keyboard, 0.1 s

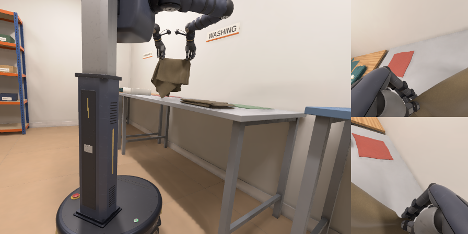R 75 -256 1358, -4 99 11, 26 -10 96, 0, tips 13 35 125, 21 49 125, 5 51 126, -13 48 122, -28 49 109. L -126 -258 1414, 9 99 7, -26 9 -96, 1, tips 19 -36 125, 22 -52 126, 5 -51 125, -13 -47 122, -27 -49 110. Base. Camera 879, 1 16 99, 100 -8 0

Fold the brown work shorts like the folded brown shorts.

L> x1 B 0 0 -0.2
